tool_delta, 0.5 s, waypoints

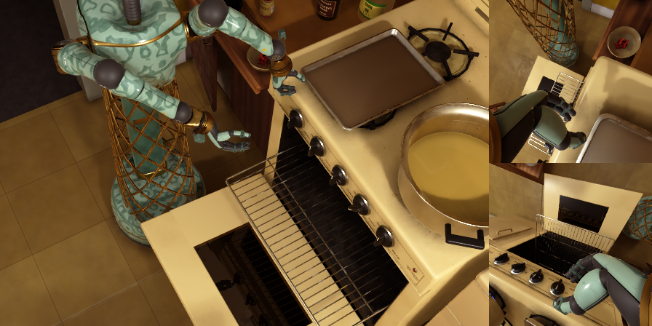R 65 1388 894, 100 4 -1, -4 100 0, 38, tips 13 14 104, 17 65 105, 4 64 105. L 215 1398 1100, 79 58 18, 57 -81 13, 31, tips 12 -18 104, 17 -61 105, 4 -61 105. Camera 2097, 4 86 51, 100 -4 0

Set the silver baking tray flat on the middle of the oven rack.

R500500500500500500501t500500500i500500500m500500500 L500537552500499501501t500500500i500499500m500500499
